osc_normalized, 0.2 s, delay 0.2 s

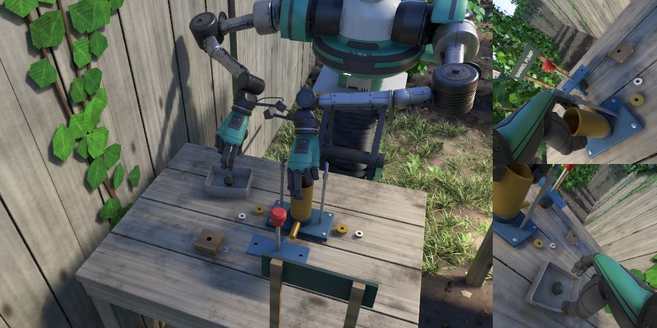R 419 -286 104, -1 -19 -98, 100 1 -1, 58, tips 15 10 124, 24 83 125, 6 83 125, -10 40 66, -22 39 60. L 499 -58 127, -1 20 -98, -100 -1 1, 49, tips 14 -13 124, 24 -77 126, 7 -77 125, -11 -43 56, -22 -41 51. Base. Camera 1278 115 833, -72 -30 -62, -36 93 -3

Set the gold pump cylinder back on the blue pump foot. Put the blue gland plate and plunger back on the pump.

[0.000, 0.000, 0.000, 0.000, 0.000, 0.000, -0.22, 0.000, 0.000, 0.000, 0.000, 0.000, 0.000, 0.000, 0.000, 0.000, 0.000, 0.000, 0.000, 0.000, 0.000, 0.000, 0.000, 0.000, 0.000, 0.000, 0.000, 0.000, -0.20, 0.002, 0.023, 0.001, 0.001, -0.023, 0.001, 0.000, -0.023, 0.002, 0.000, 0.000, 0.000, 0.000, 0.000, 0.000, 0.000, 0.000, 0.000]
